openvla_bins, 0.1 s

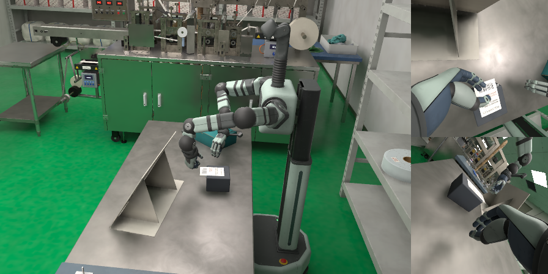R 63 96 1989, -20 97 11, -39 2 -92, 8, tips 12 29 105, 17 50 105, 3 49 105, -10 50 102. L -28 106 1751, 61 8 79, 54 -77 -34, 18, tips 13 -25 103, 20 -55 105, 5 -57 104, -9 -34 55. Base. Camera 1814, 3 -90 -44

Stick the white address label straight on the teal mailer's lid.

128 128 128 128 128 128 25 128 128 128 128 128 128 128 128 128 128 128 128 127 141 119 134 124 106 76 128 128 128 128 128 128 128 128 128 128 128 128 128 128 128
